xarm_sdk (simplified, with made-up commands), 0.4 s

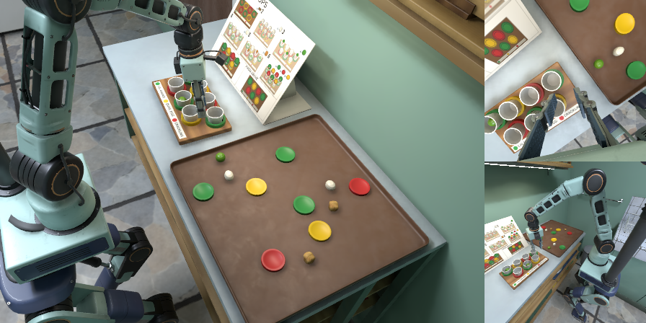R 455 190 114, 9 -7 -99, -38 -92 3, 43. Base. Camera 135 -652 918, 31 57 -76, 89 -45 4
arm.set_servo_cartesian([455.1, 190.4, 113.8, 178.2, -6.0, -22.2])
arm.set_gripper_position(266)
base.move(0.0, 0.0, 0.0)

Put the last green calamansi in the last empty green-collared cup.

arm.set_servo_cartesian([456.9, 142.9, 109.3, 178.3, -8.9, -39.3])
